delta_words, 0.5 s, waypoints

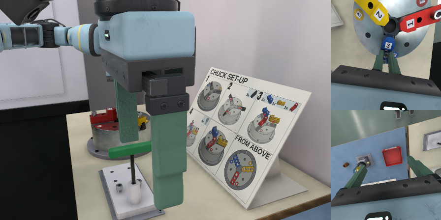R -22 113 217, 0 100 0, -36 0 93, 110. L -156 262 940, 1 100 0, -99 1 14, 14. Base. Camera 413, -1 31 95, 100 2 0

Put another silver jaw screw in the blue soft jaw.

R right 1 down 1 L down 10 cw 1 close 14 B500501500
